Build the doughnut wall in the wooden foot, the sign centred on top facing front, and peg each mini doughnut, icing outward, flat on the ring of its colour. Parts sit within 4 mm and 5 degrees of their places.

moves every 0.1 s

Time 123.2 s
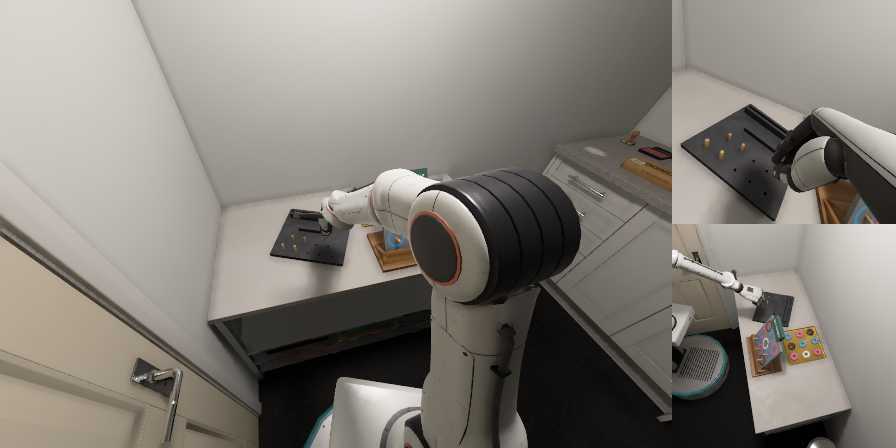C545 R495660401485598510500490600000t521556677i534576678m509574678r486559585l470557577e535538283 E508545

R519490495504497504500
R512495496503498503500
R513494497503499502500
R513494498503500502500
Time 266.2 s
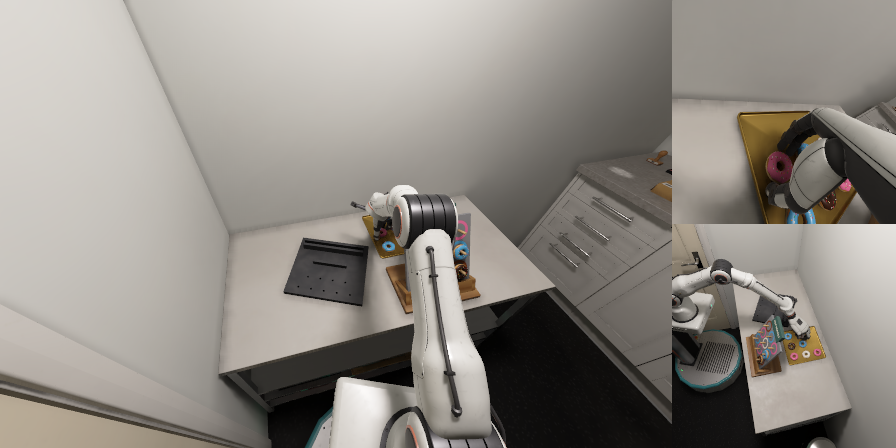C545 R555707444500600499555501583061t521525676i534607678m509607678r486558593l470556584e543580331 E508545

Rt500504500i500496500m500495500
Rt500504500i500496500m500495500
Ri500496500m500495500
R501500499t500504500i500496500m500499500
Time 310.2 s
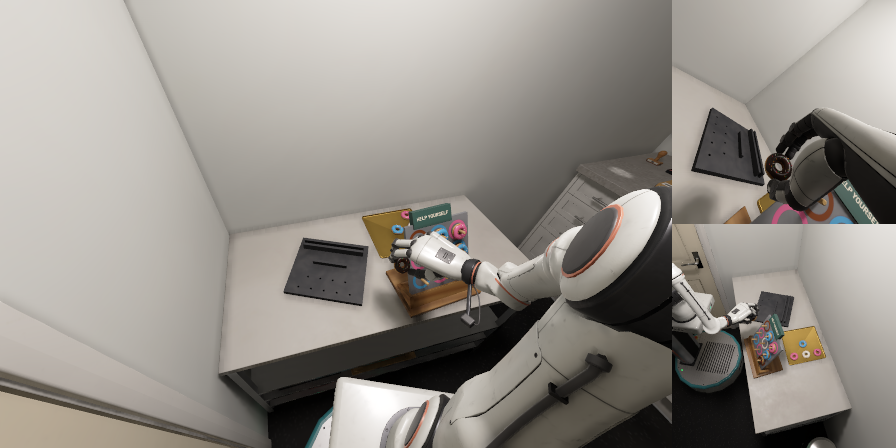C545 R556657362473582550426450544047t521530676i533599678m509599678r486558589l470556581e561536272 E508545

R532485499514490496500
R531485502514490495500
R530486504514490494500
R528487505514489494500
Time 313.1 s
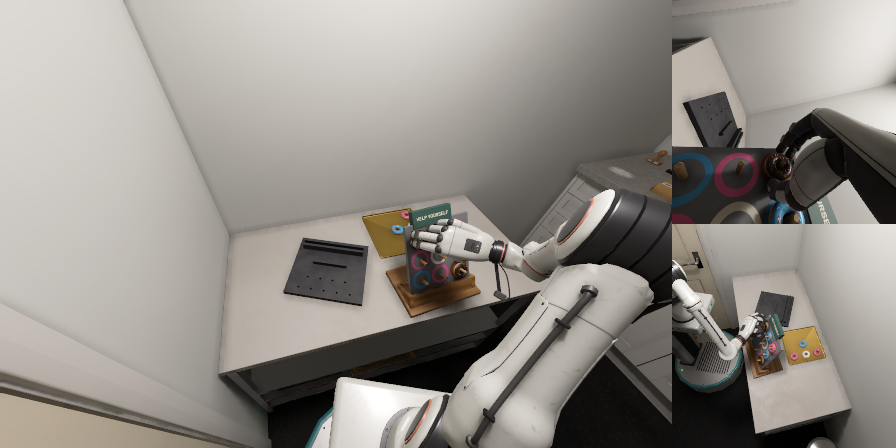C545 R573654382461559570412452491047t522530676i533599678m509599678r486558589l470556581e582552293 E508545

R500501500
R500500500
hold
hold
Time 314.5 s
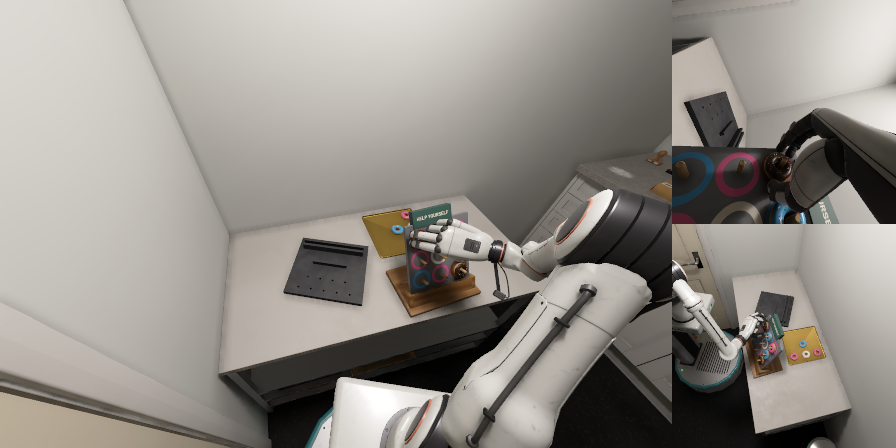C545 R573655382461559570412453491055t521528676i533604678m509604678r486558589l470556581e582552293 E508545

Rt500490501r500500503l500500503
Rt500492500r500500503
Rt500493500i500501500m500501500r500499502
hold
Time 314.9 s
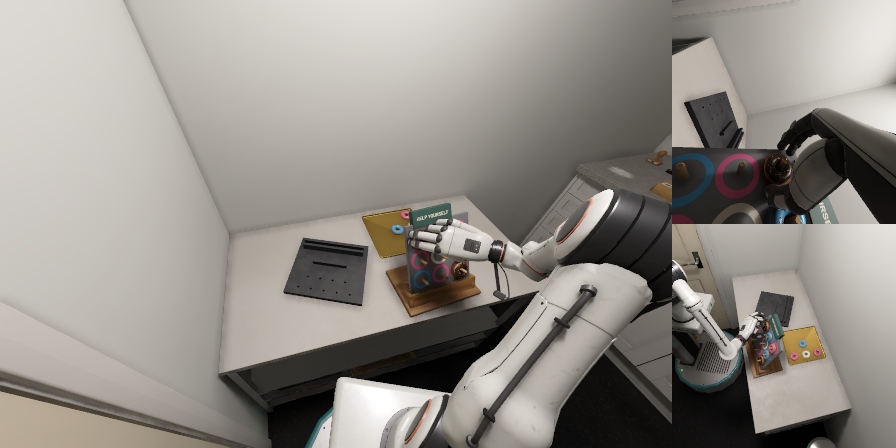C545 R573655382461559570412453491066t521521676i534608678m509608678r486557593l469556584e582552293 E508545

Rl501500501
R500500500t500497501
R501496495t500498501
R504491486t500499500
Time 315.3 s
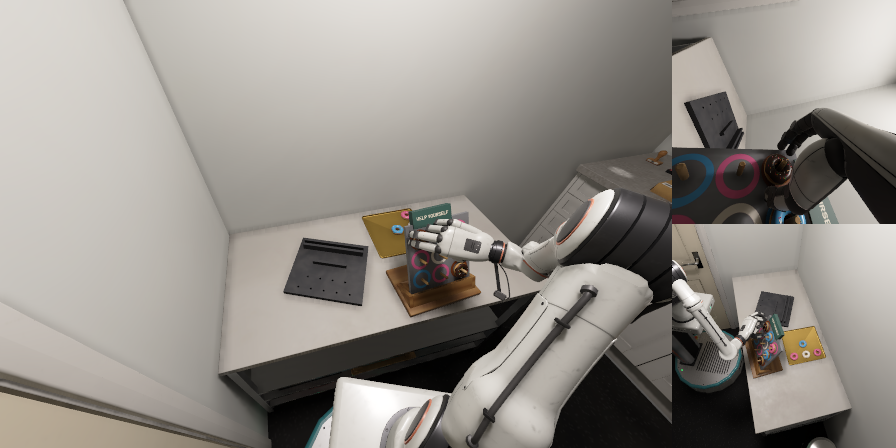C545 R574654381461559570412453491070t521518677i534609678m509609678r486557594l470556585e582551292 E508545

R508485476t500504500
R510480468t500506500
R510480467t500505500
R509482471
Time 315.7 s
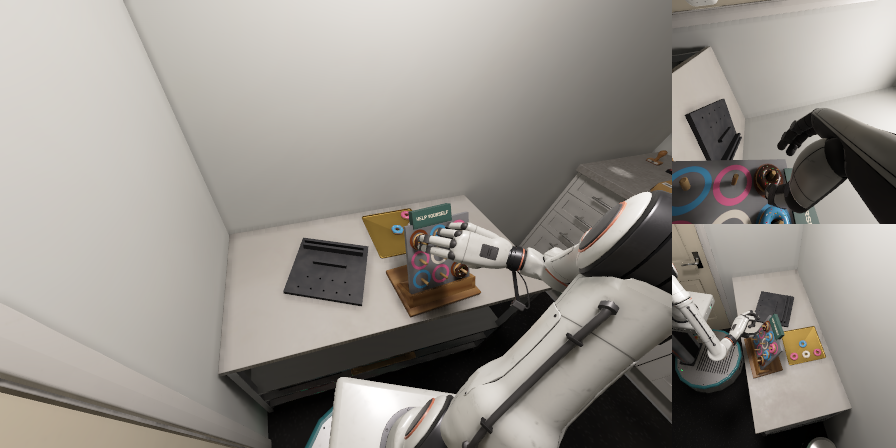C545 R578647369461559570412453491064t521523677i534609678m509609678r486557594l470556585e580546284 E508545

R507486478
R505490484
R503493489
R502495492
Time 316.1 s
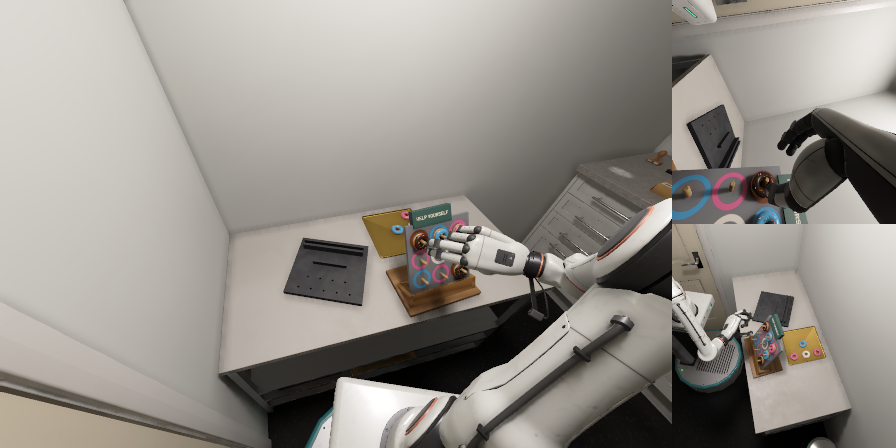C545 R580642362461559570412453491064t521524677i534609678m509609678r486557594l470556585e578544279 E508545

R501497494
hold
hold
hold
hold
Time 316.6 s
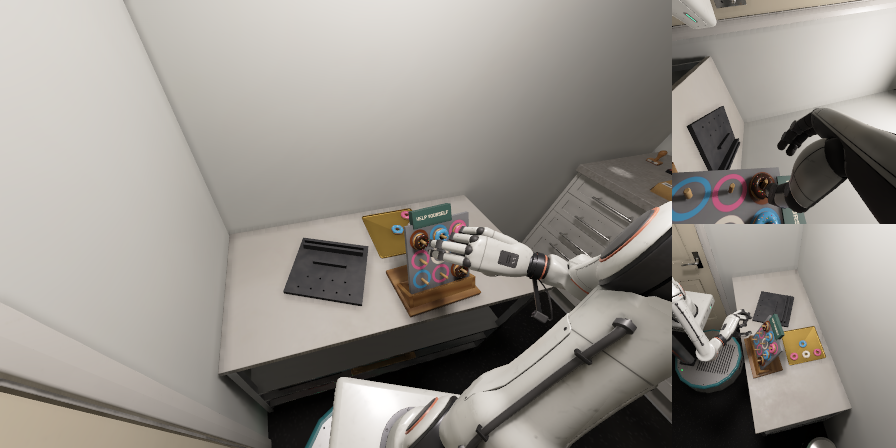C545 R581641361460559570413452491064t521524677i534609678m509609678r486557594l470556585e578543278 E508545

hold
B501497500
B503492500
B506486500
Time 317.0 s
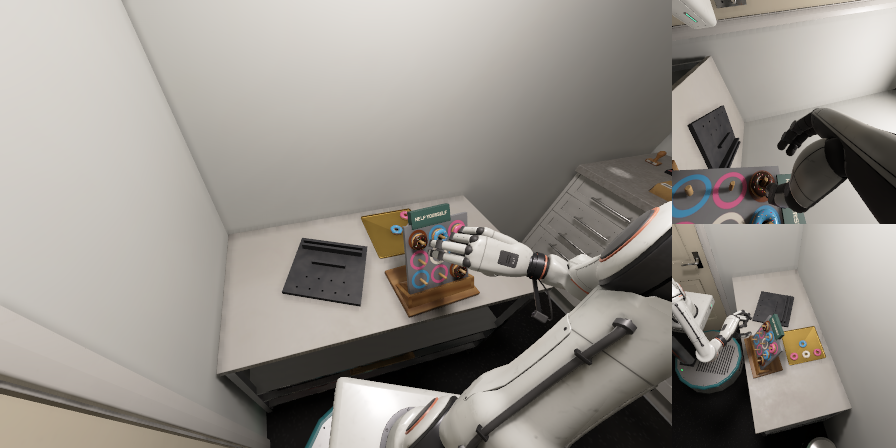C545 R581641361460559570412453491064t521524677i534609678m509609678r486557594l470556585e578543278 E508545

B509480500
B511475500
B513470500
B516465500
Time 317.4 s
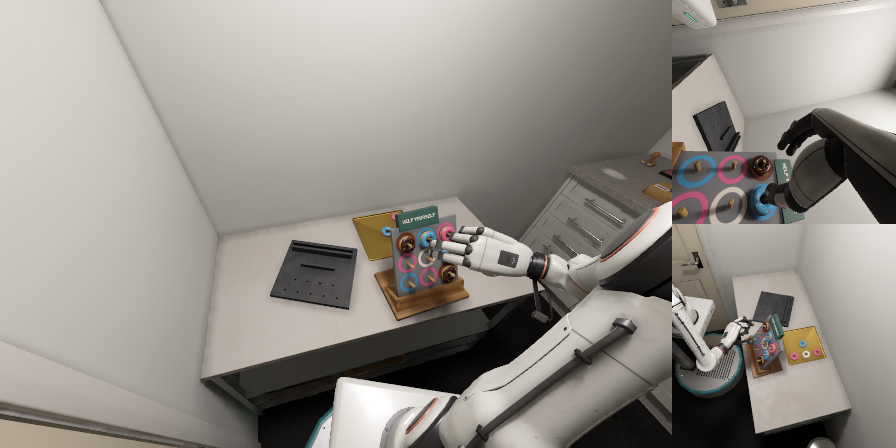C545 R581641361460559570412453491064t521524677i534609678m509609678r486557594l470556585e576543278 E508545

B518460500
B520455500
B521451500
B523447500
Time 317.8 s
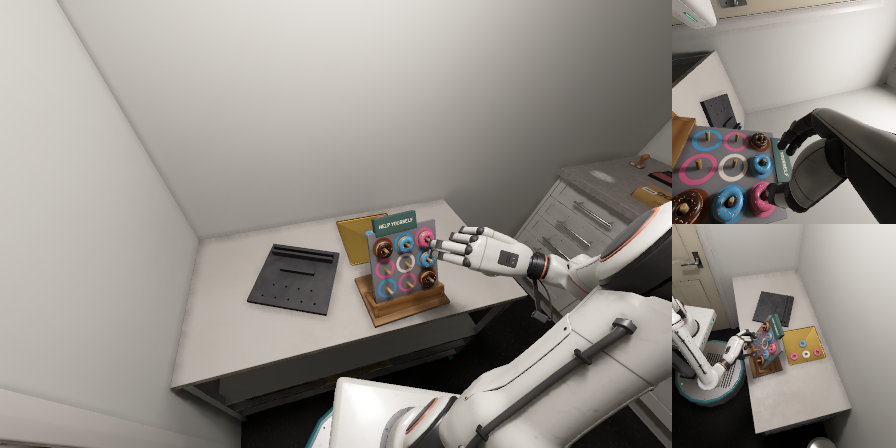C545 R581641361460559570412453491064t521524677i534609678m509609678r486557594l470556585e575543277 E508545

B524444500
B526441500
B527438500
B528436500
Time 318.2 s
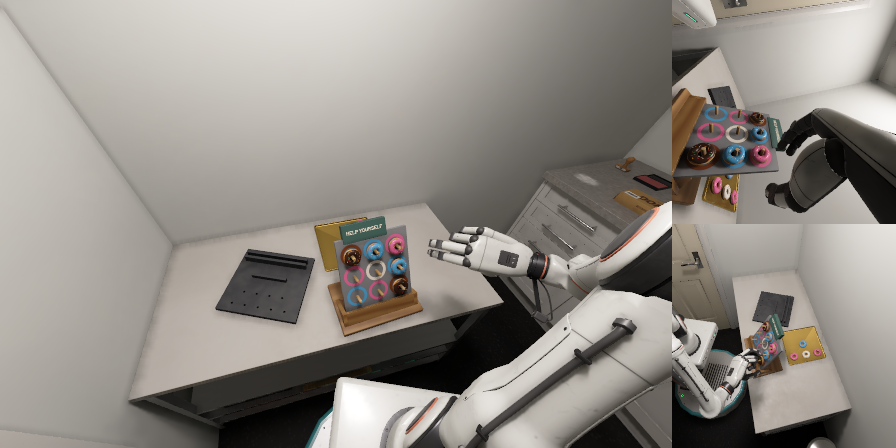C545 R581641361460559570412453491064t521524677i534609678m509609678r486557594l470556585e575543277 E508545

B529434500
B530433500
B530433500
B530433500
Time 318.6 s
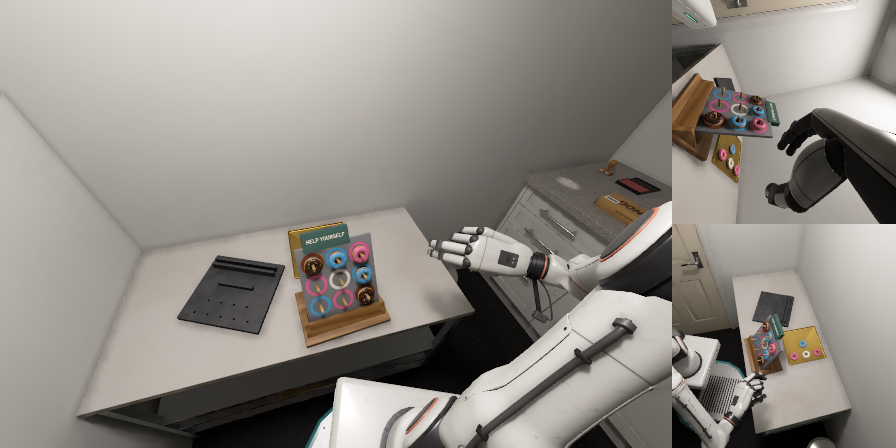C545 R581641361460559570413452491064t521524677i534609678m509609678r486557594l470556585e574543277 E508545

B529433500
B529433500
B529433501
B528436501
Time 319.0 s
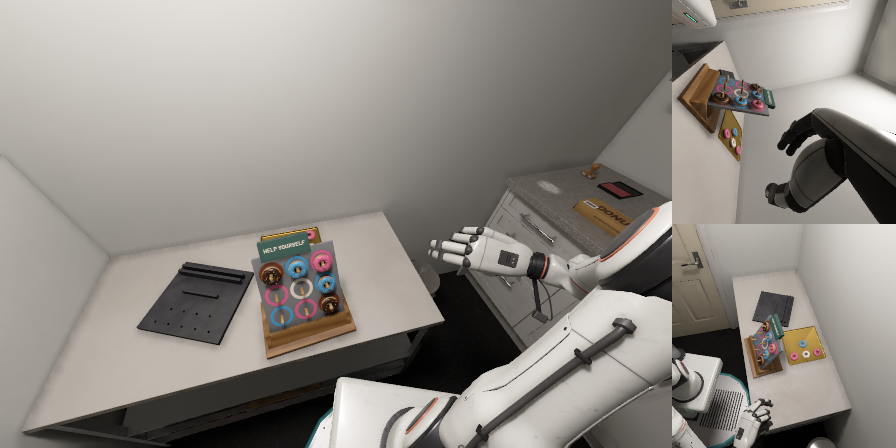C545 R581641361460559570413452491064t521524677i534609678m509609678r486557594l470556585e574543277 E508545

B527438500
B526441499
B525444500
B523448500
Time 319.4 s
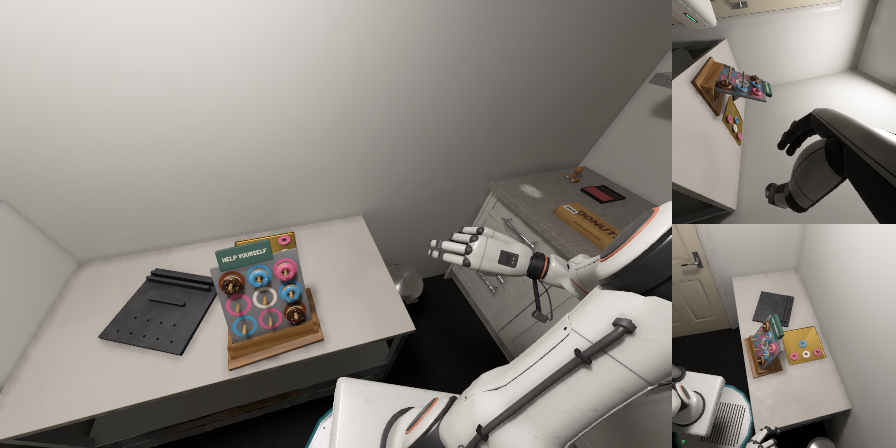C545 R581641361460559570413452491064t521524677i534609678m509609678r486557594l470556585e575543277 E508545

B521452500
B519455500
B518460500
B516465500
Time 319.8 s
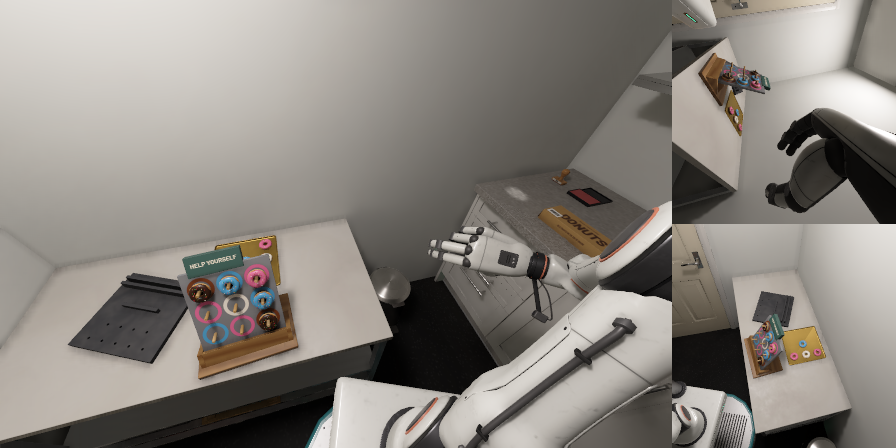C545 R581641361460559570413452490064t521524677i534609678m509609678r486557594l470556585e576543278 E508545

B513470500
B510476500
B508481500
B506487500
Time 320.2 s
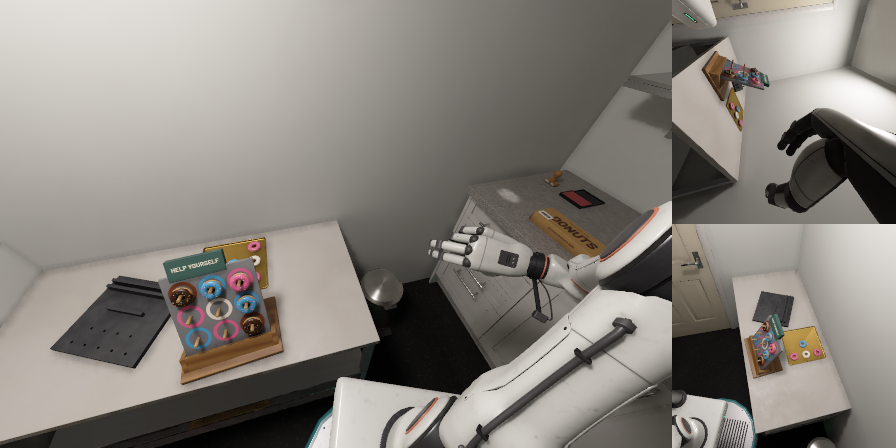C545 R581641361460559570413452490064t521524677i534609678m509609678r486557594l470556585e577543278 E508545

B504493500
hold
hold
hold
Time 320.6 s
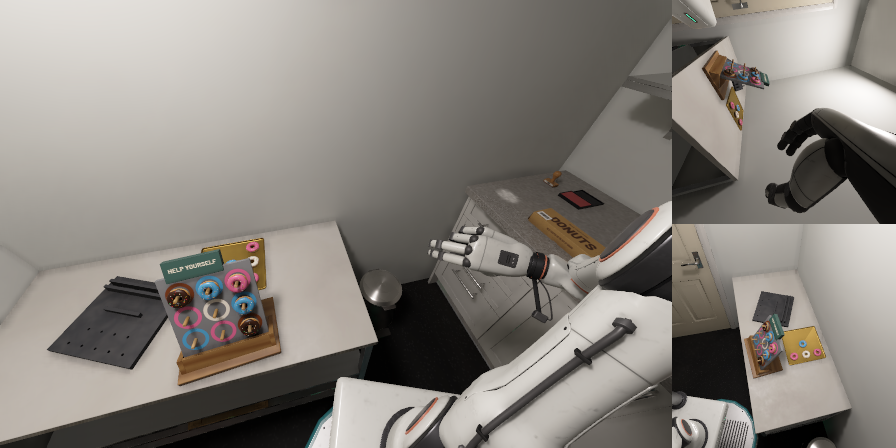C545 R581641361460559570413452491064t521524677i534609678m509609678r486557594l470556585e578543278 E508545

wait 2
E506500
E527500
E559500
E590500
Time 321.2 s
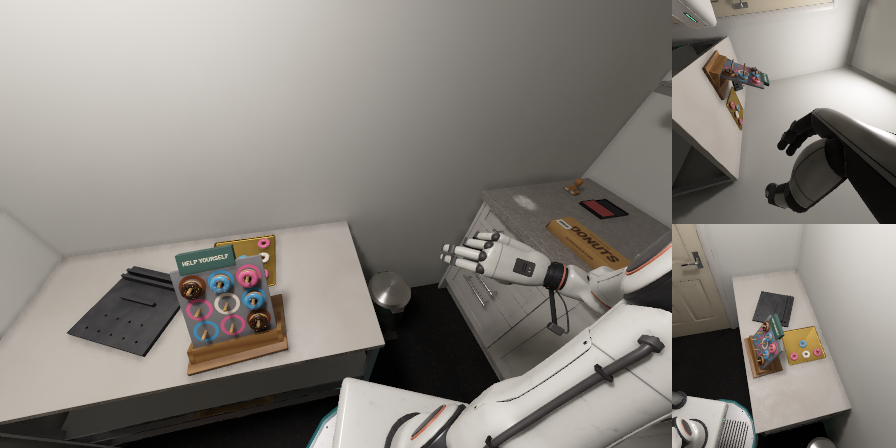C545 R593641353467559574412452499064t521524677i534609678m509609678r486557594l470556585e582543271 E513545

E607500
E605500
E582500
hold
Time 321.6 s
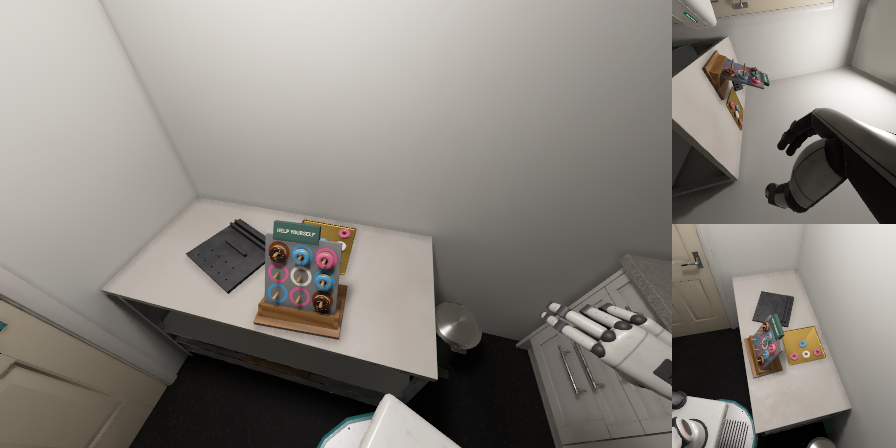C545 R637641303501559581420452536064t521524677i534609678m509609678r486557594l470556585e593543233 E538545

hold
hold
hold
hold
hold
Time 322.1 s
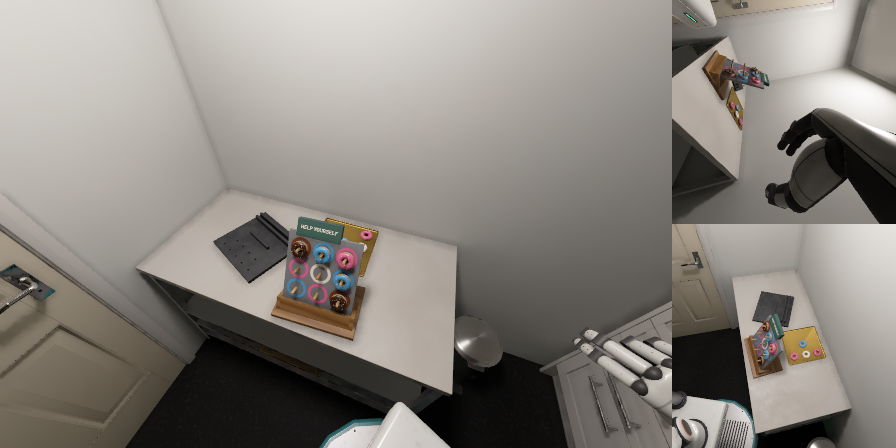C545 R642641293507559580423452542064t521524677i534609678m509609678r486557594l470556585e593543226 E542545

hold
R492502511500504503500
R484505523500508505500
R475508535499511506500
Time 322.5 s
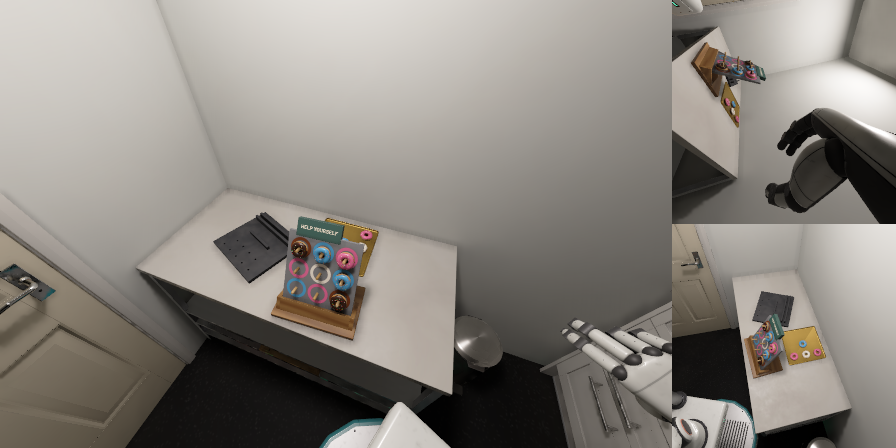C545 R638643299510560579429449548064t521524677i534609678m509609678r486557594l470556585e591542227 E542545

R470509543498513507500
R468510547497512506500
R468510547496510504500
R468510546496507502500
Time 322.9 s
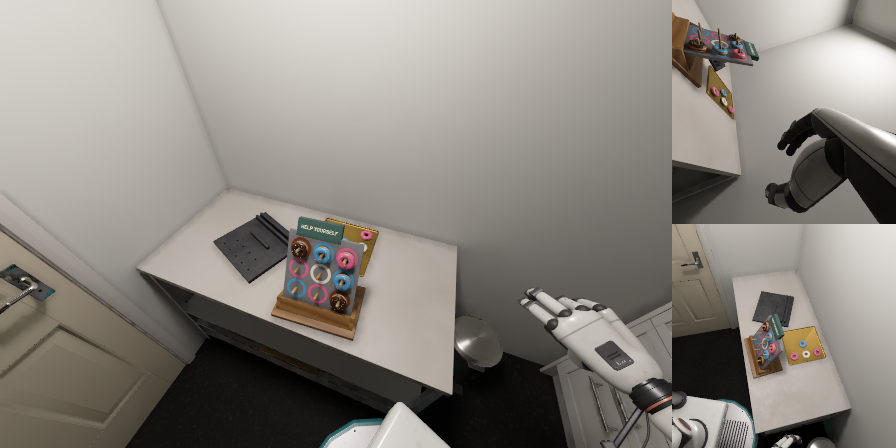C545 R626648319518566573442447562064t521524677i534609678m509609678r486557594l470556585e581538233 E542545

R467510546495505500500
R467510547495504499500
R468509547495503499500
R468509546494502498500
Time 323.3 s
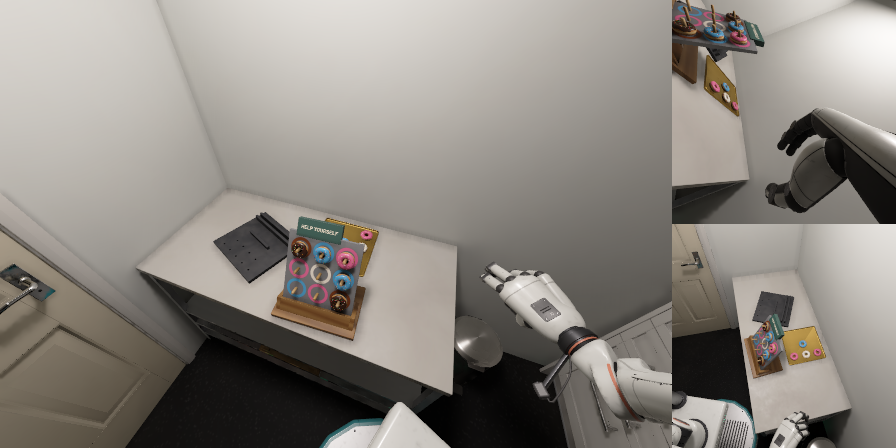C545 R613654339523572565445454570064t521524677i534609678m509609678r486557594l470556585e572536239 E542545

R468509547494502498500
R468508547494502498500
R468509547494501498500
R468509547495501497500
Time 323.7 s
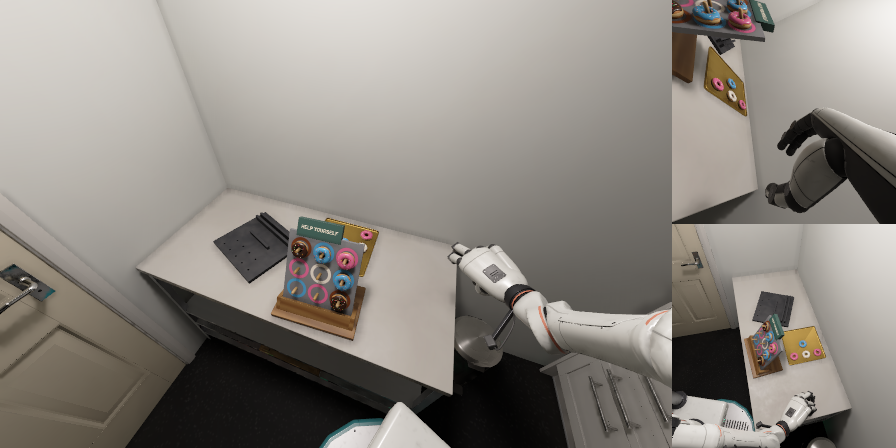C545 R600659359527578556445465576064t521524677i534609678m509609678r486557594l470556585e568537246 E542545

R468509547495502498500
R468509547494503498500
R468509547494503498500
R467510547494503499500
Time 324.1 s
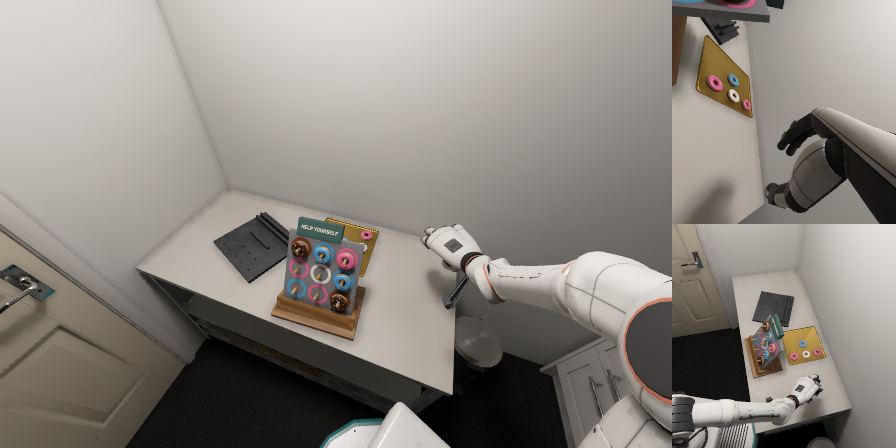C545 R587664379533583546448475582064t521524677i534609678m509609678r486557594l470556585e564540257 E542545

R466510546494504500500
R466510546494505500500
R466510546494505501500
R465511545494505502500
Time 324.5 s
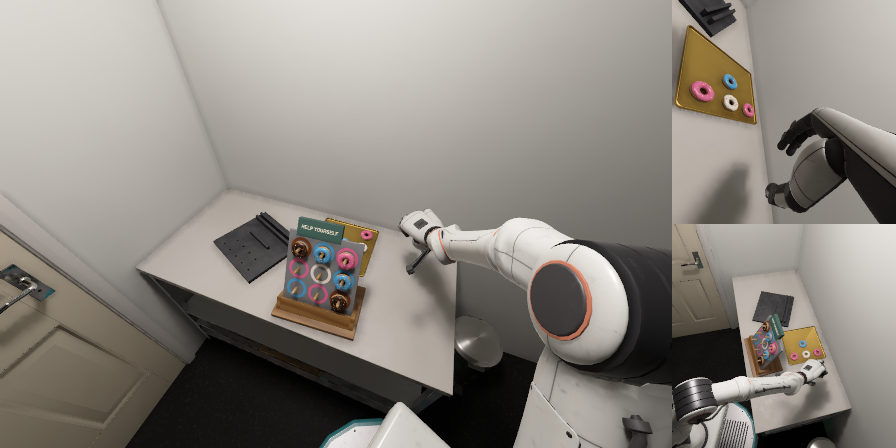C545 R573670398535587533455485588064t521524677i534609678m509609678r486557594l470556585e559546271 E542545

R466511544494505503500
R465511544494505504500
R466511543494506504500
R466511541494505506500
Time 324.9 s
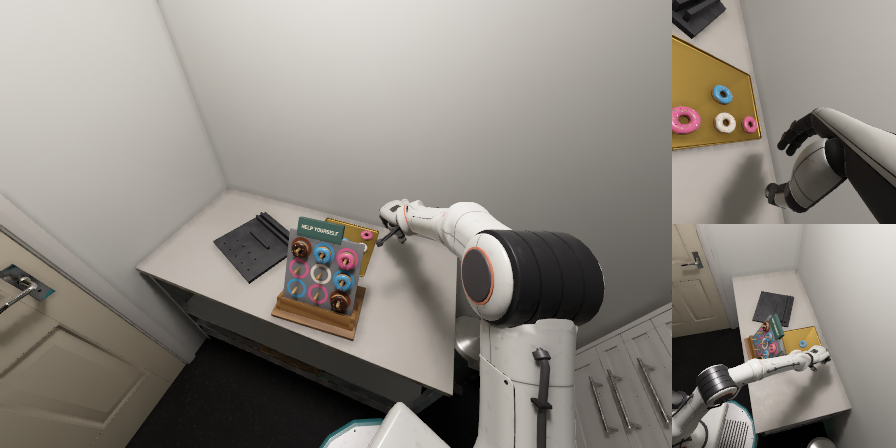C545 R558676416533592519464494593064t521524677i534609678m509609678r486557594l470556585e553558286 E542545

R466511541495505507500
R467512539496505508500
R467513537496504509500
R468513534497503509500
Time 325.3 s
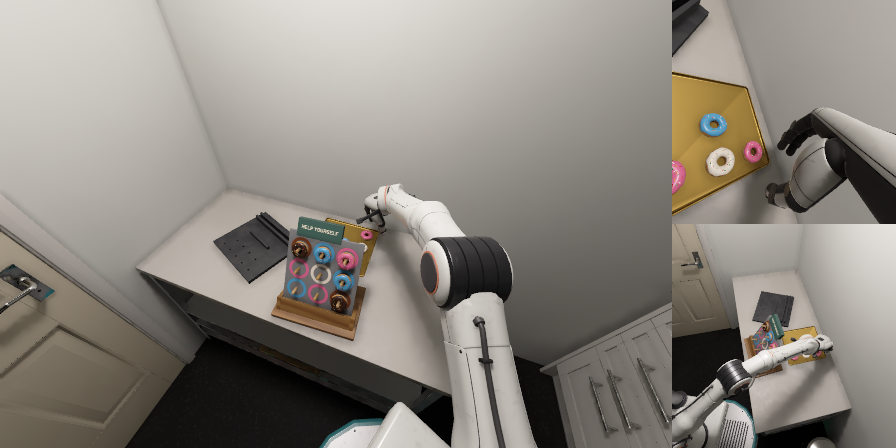C545 R544683432523597508472499596064t521524677i534609678m509609678r486557594l470556585e548576300 E542545

R472515530498503509500
R479521523500502507500
R487526515501501505500
R494524507
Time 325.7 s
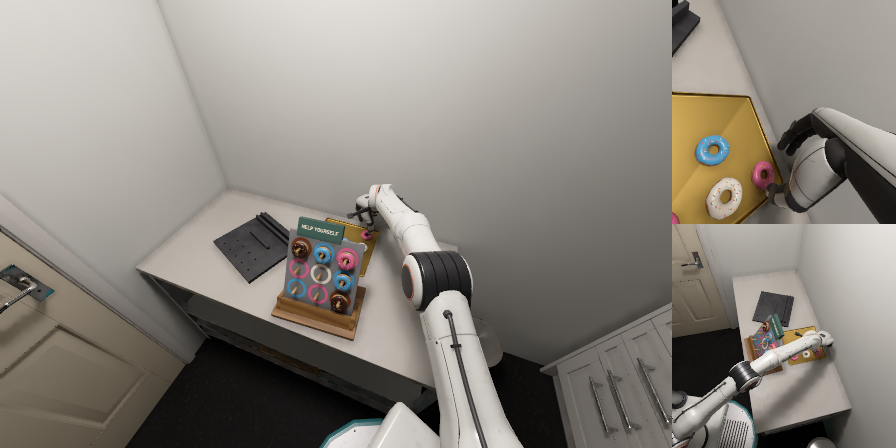C545 R536693440515599504474500597064t521524677i534609678m509609678r486557594l470556585e546595308 E542545

R498518502502500502500
R500513500
R501509499
R500503499
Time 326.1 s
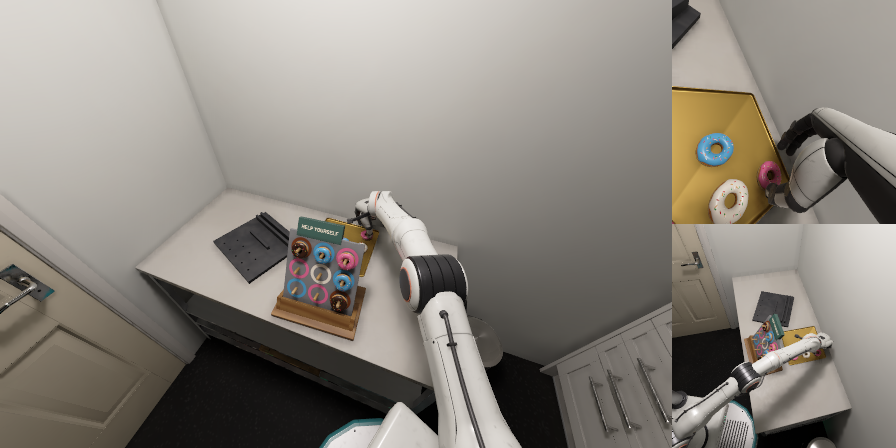C545 R536698441514599506474498597064t521524677i534609678m509609678r486557594l470556585e546599309 E542545

hold
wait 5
R501498498
hold
hold
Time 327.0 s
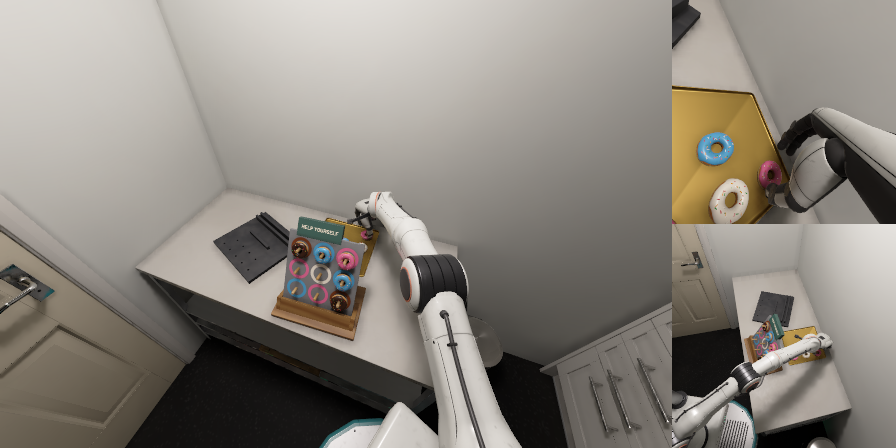C545 R536698441514599506474498597064t521524677i534609678m509609678r486557594l470556585e546599309 E542545

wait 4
R502500497
R504502496
R505503496
R505504496
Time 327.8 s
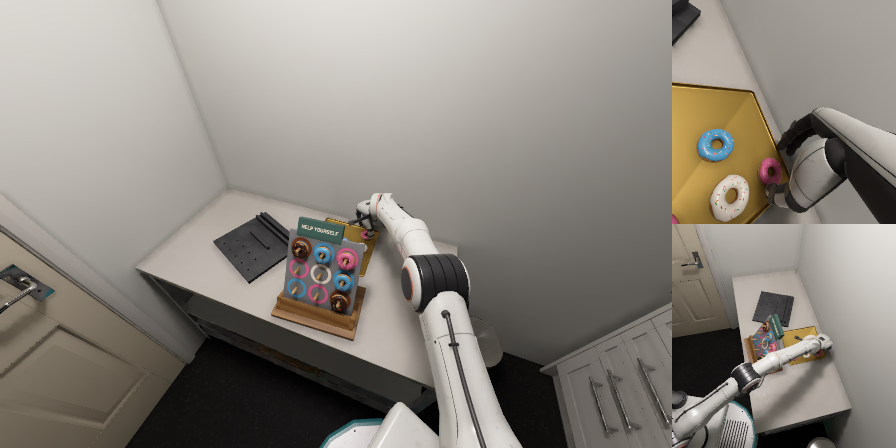C545 R537700440514599506474498597064t521524677i534609678m509609678r486557594l470556585e547598309 E542545

R503507497
R501510498
R500511497
R500508495
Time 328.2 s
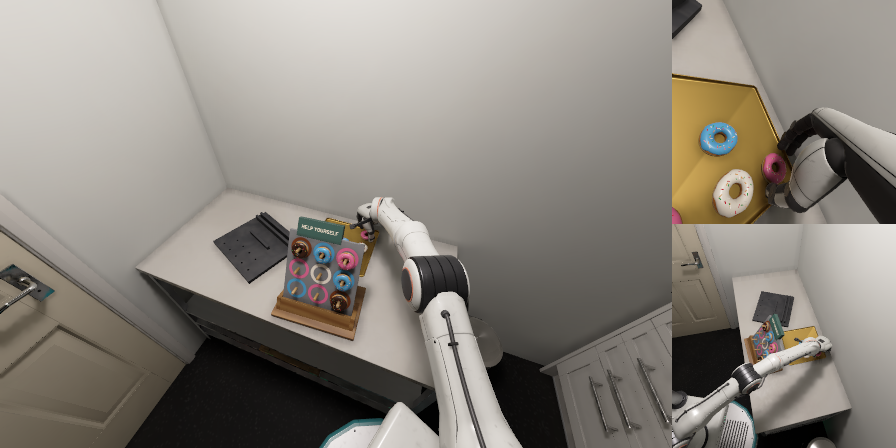C545 R538704439514599506474498597064t521524677i534609678m509609678r486557594l470556585e547600309 E542545

R501504495
R501502496
R501503497
R500504498
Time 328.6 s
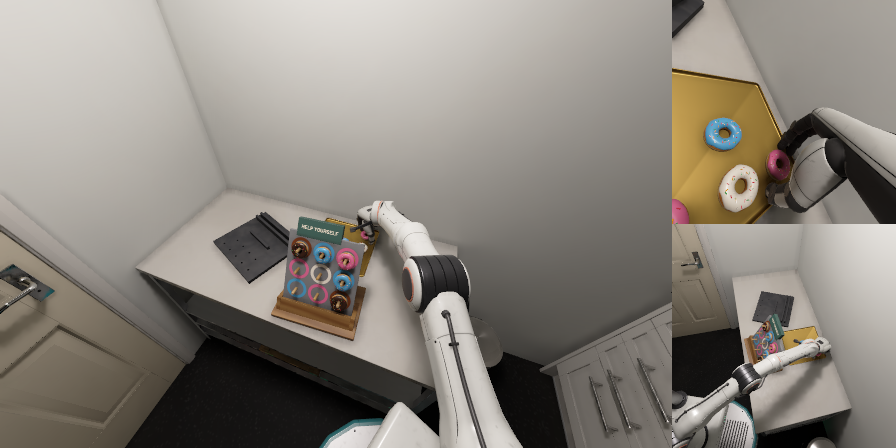C545 R538706438514599506474498597064t521524677i534609678m509609678r486557594l470556585e547599309 E542545

hold
hold
hold
R500500499t500505500i500494500m500495500
hold
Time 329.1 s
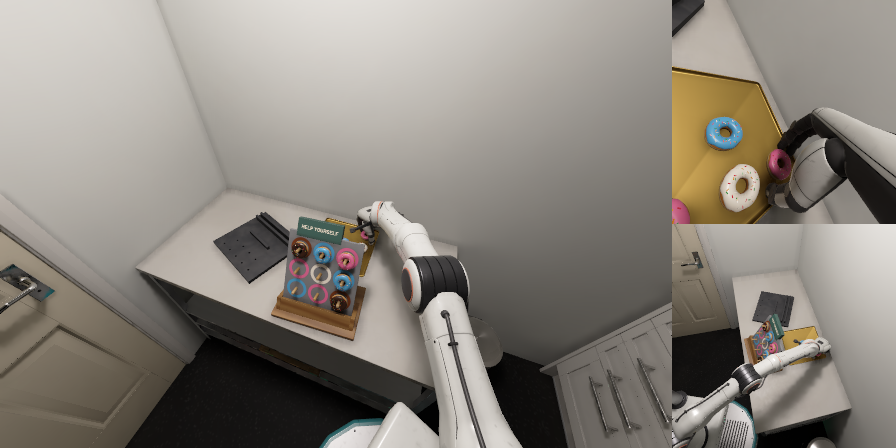C545 R538707438514599506474498597062t521524677i534607678m509608678r486557594l470556585e547600310 E542545

Rt500505500i500494500m500495500
Rt501505500i500494500m500495500
Rt501505500i500494500m500495500
Rt501506500i500498500m500495500
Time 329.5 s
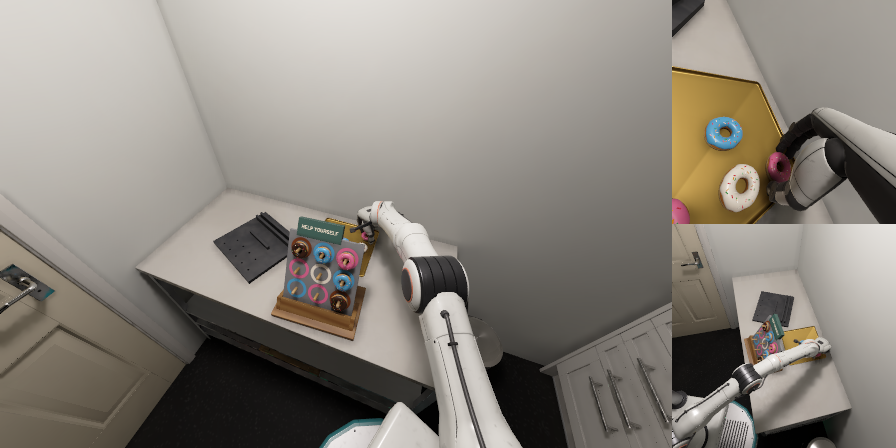C545 R538707438514599505474498597051t521527677i534600679m509600678r486557594l470556585e547600310 E542545

Rt501501499m500495500
Rt501504499i500497499m500499500
Rt501505499i500496499r500501498l500500498
R500500498r500501497l500500497
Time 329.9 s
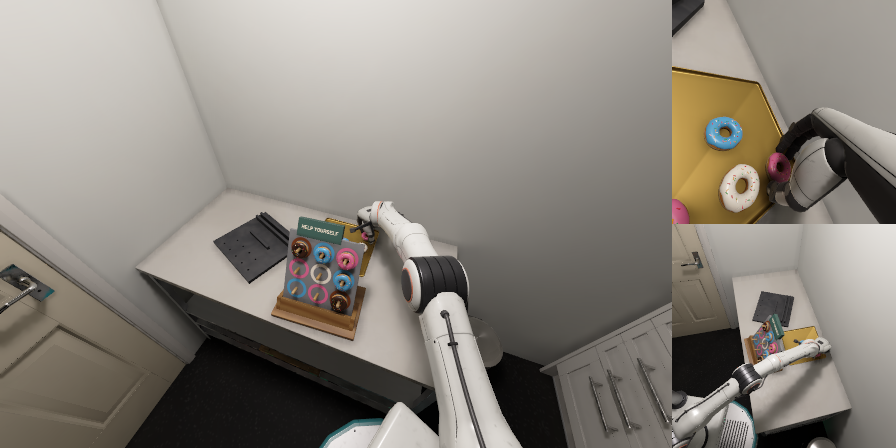C545 R538707438514599506474498597050t521527677i534599678m509599678r486557593l470556584e547600310 E542545

R500498498r500501496l500500497
R500487498l500500498
R499472498
R498456496502501501500
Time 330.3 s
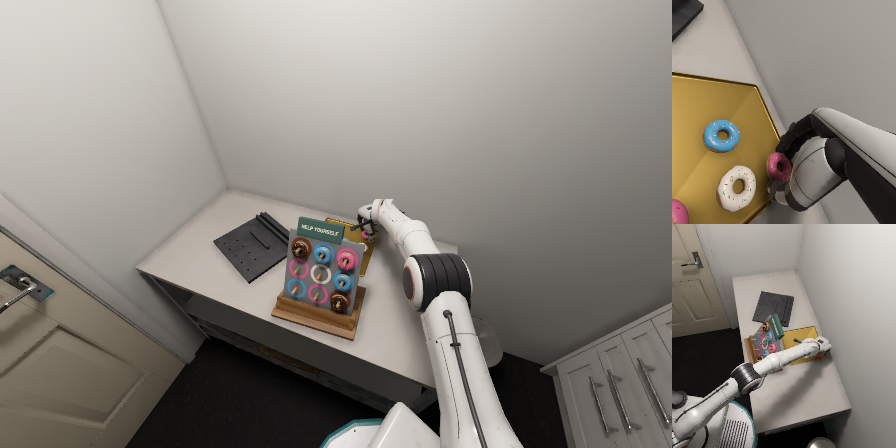C545 R538702438514599506474498597048t521529677i534598678m509599678r486558590l469556581e547596308 E542545

R496449493503501502500
R494445489506501503500
R492446486508501503500
R491448483509501503500
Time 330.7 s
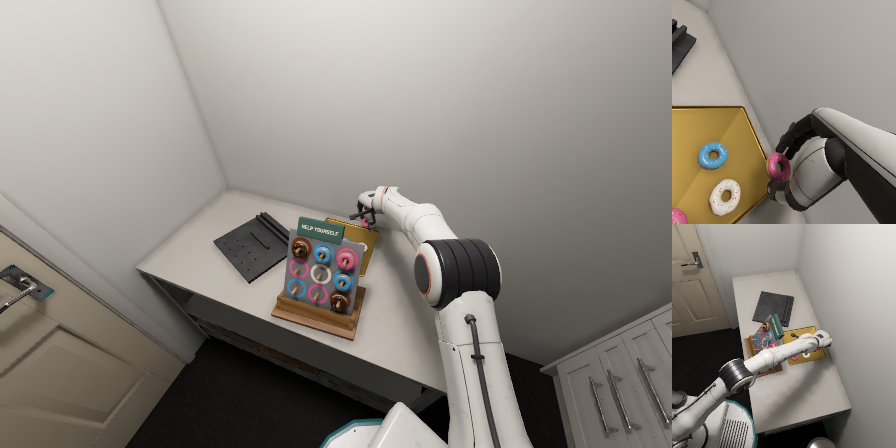C545 R535680435510598515476488596048t521529677i534598678m509599678r486558589l469556581e547577300 E542545

R490449483510502504500
R490448482511502504500
R490449482511502503500
R489450482512502503500
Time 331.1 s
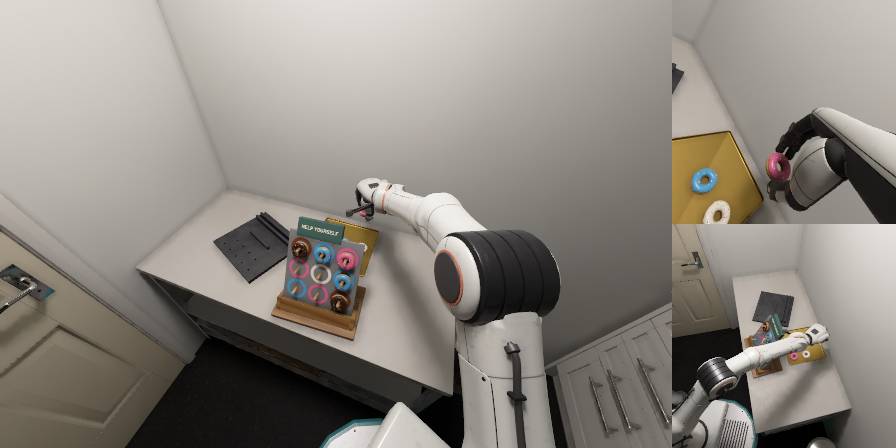C545 R530658429506595532480470593047t521530677i534598678m509599678r486558589l469556581e546559286 E542545

R489452481512502503500
R489453478512503503500
R487453475512503503500
R484457472512503502500
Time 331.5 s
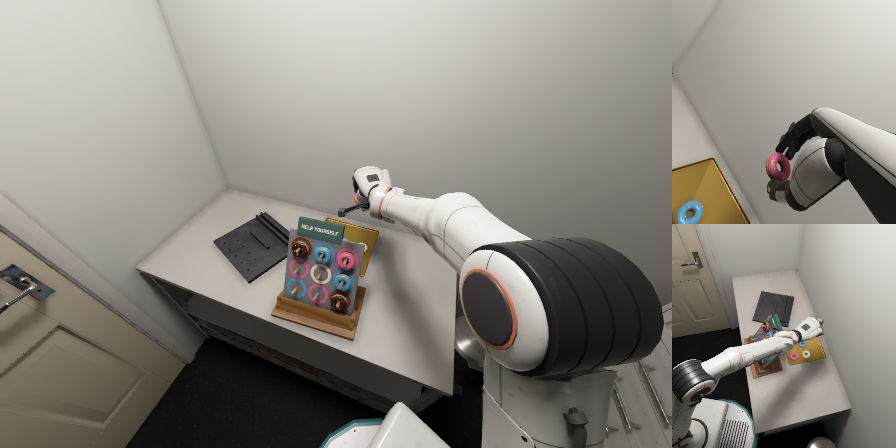C545 R525637421503587549485452586047t521530676i534598678m509599678r486558589l469556581e545547271 E542545

R482459469513503502500
R479464464513502502500
R478470461511502501500
R475477457510501500500
